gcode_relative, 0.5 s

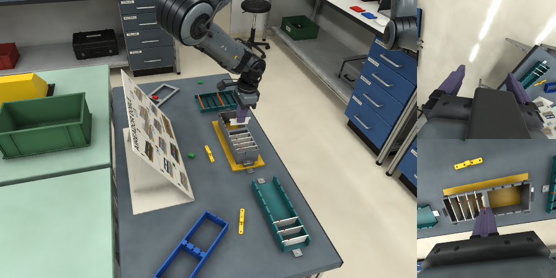R -6 -301 970, -4 -8 -100, -95 32 1, 2. L 461 -53 1154, 0 0 -100, 0 -100 0, 94. Base. Camera 625 -867 1631, -61 42 -67, 55 83 1

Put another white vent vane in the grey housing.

T1 G91 G1 X-84.3 Y23.9 Z-2.2 A-1.2 B0.4 C0.1 S0.0
